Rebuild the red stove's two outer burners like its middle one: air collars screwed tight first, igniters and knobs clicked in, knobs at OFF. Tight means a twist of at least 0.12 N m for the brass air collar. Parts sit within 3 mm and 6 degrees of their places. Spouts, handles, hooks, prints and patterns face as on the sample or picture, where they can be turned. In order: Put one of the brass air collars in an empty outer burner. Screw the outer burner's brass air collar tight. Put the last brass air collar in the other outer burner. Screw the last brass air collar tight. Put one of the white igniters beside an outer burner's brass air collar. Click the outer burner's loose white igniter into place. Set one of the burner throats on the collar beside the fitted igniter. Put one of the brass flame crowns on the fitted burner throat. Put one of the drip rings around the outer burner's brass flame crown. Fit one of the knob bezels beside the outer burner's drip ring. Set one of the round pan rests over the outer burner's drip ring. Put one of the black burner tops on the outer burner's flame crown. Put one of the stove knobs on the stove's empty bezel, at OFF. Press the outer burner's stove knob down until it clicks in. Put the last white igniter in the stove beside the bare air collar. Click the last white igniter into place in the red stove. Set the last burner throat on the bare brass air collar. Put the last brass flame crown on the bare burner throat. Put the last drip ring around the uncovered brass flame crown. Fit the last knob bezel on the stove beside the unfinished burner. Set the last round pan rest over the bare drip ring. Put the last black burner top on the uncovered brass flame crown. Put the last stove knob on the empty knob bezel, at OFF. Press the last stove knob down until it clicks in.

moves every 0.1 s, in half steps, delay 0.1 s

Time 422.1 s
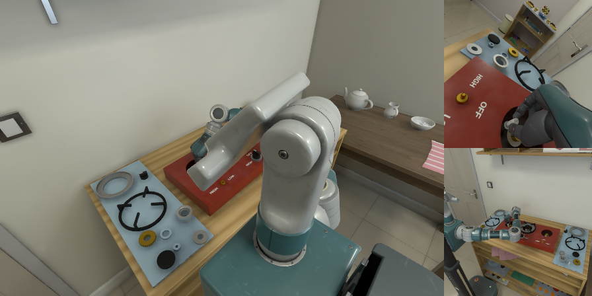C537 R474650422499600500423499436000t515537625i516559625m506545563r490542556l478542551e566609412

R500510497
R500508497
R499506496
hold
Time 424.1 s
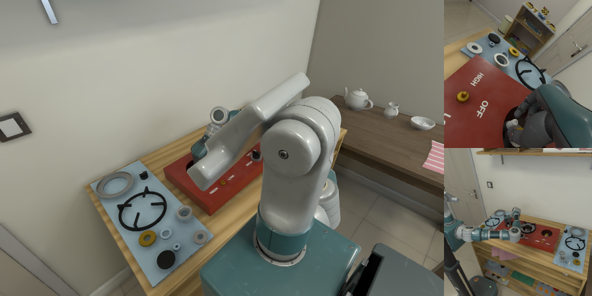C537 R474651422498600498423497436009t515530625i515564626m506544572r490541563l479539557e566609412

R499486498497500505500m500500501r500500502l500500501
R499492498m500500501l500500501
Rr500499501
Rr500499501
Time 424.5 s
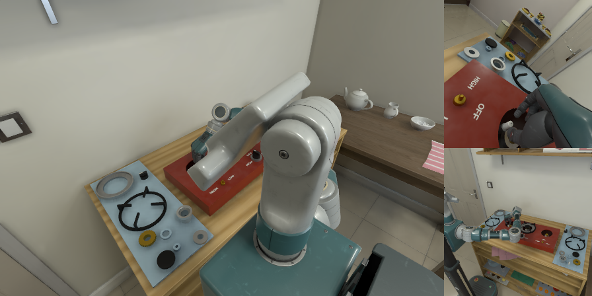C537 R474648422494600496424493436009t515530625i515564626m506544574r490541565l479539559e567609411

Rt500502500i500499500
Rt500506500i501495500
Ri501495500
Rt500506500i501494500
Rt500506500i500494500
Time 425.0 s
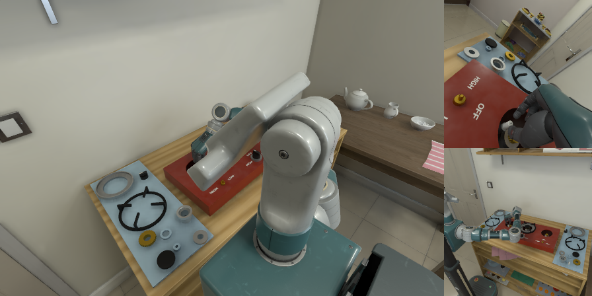C537 R474648422494600496424493436003t515534625i516561626m506544574r490540566l479539559e567609411

Rt500506500i500495500
Rt500506500i501494500
R500502497t500504499i500497499
R499506496t500508497i501492497m500500499r500500499l500501499
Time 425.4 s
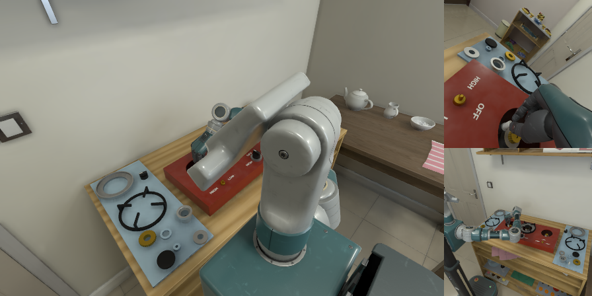C537 R474648422494600496424493436000t515541625i516555626m506544574r490540566l479539559e567609411

R499510496t501512496i502488496m500500497r500500497l501500497
R499510496t501508498i501495498l501500497
R500510497t500502499i500501500m500500497r500500497l500500498
R502514496t501503499i499500500m500500499r500501499l500501500
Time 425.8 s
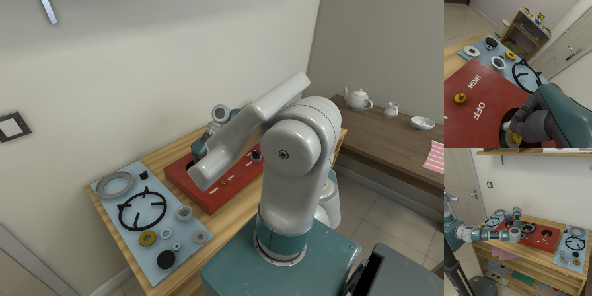C537 R474649422494600496424493436000t515541625i517551625m506544572r490540564l479539557e567610411

R500514497m500500501r500500501l500500502
Rt501507499i501495499m500500502r500500502
Rt502514495i502487495m500500498r500501498l500500498
Rt502513496r500500497
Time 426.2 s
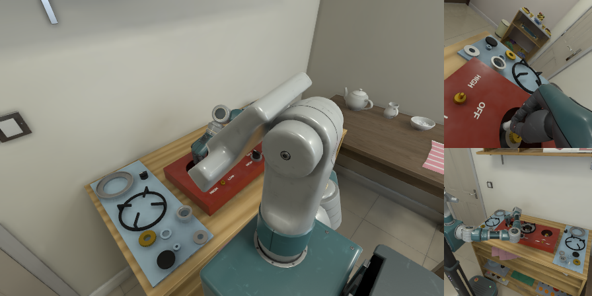C537 R474650422494600496424493436000t514541625i516552626m506544572r490540564l479539558e567610411

Ri502488496m500500497r500500497l501501497
R501514494t502512496i502487495m500500497r500500497l501501498
R501518494498500497500i502488496m500500497l501501498
R502520496t502510497i502489496m500500497r500501497l500500498
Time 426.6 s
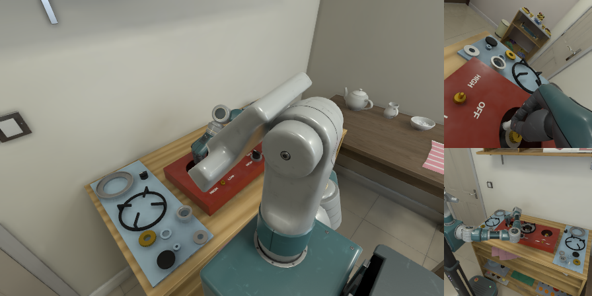C537 R474650422493600496424493436000t514543624i516552626m506544568r490541561l479540555e567610411

R502524496m500500497l500501498
Rm500501498
Rt502501500i500499500m500500502r500500502l500500501
Rm500500505r500499504l500499504
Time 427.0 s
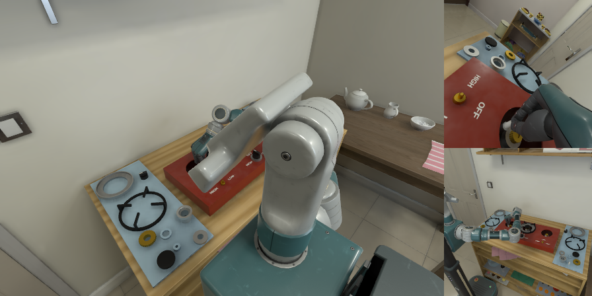C537 R474650422494600496424492436000t513542625i517551625m506544564r490541558l479541552e567610411

Rt502506498i501494498m500499507r500499505l500498505
R501524494t503511497i502488496m500500502r499500501l500500502
R501528494t503511496m500500498r499501498l500501498
R502534496501498494500t503511496i502487495r500500497l501501498
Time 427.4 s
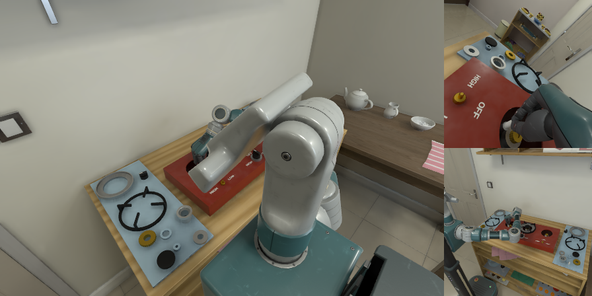C537 R474650422494600496424492436000t513543624i516553626m506543570r490540562l478540557e566610411

R503536495t503509497i502489496m500500497r500501497l501501498
Rt503509497i502488496m500500497l500500498
Rt503512496i502486495r500501498
R502534496t503511496m500501498r500501498l500500498
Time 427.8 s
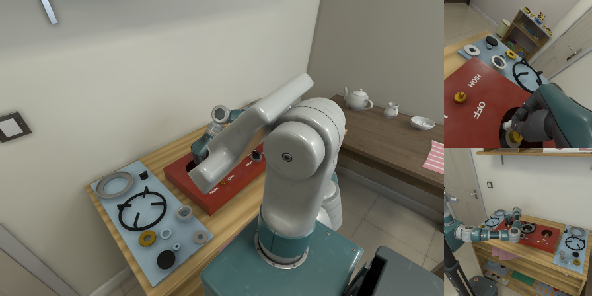C537 R474650422494600497424493436000t513544624i516553626m507544566r490542559l479541553e566610411

Rt503509497i502488496m500501498
R502536496
R502540496
hold
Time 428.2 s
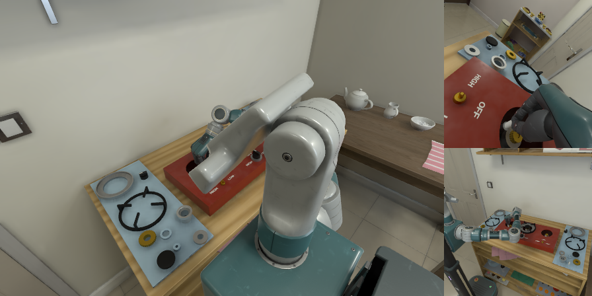C537 R474650422494600497424493436000t512544624i516553626m507545564r490542557l478541552e566610412

hold
R502546496496500495500
R502548496
hold
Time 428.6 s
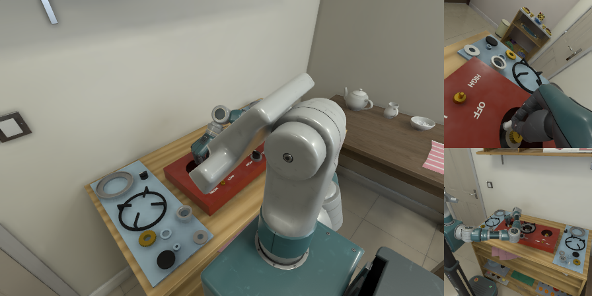C537 R474650422494600496424493436000t512544624i516552626m507545563r490542557l478541552e566611411

R502548496
hold
hold
R500520497t504508497i502489496m500500501l500500501
R499494498t503499500i500498499m500499505r500500503
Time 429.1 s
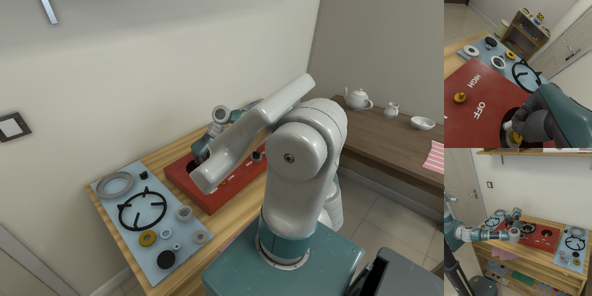C537 R474650422494600496424492436000t512544624i516553626m507545563r490542557l478541552e566611411

R499488498498500494500t503490501i499508500m500501507r500499504l501498505e497488502
R501488494499500496500t502489500i498517501m500500506r500498507l500499504
R502488493i498515501m500500506
Ri499506499m500500502r500499505l500500502
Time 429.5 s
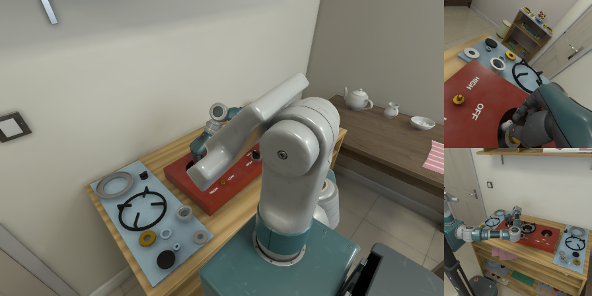C537 R473648422497600494424494436004t515534624i515561626m507545570r490541562l478540556e565609412

Ri500500499m500500502r500500502
Rm500499501r500500502l501500502
Rm500499501
Rm500499501l500500502
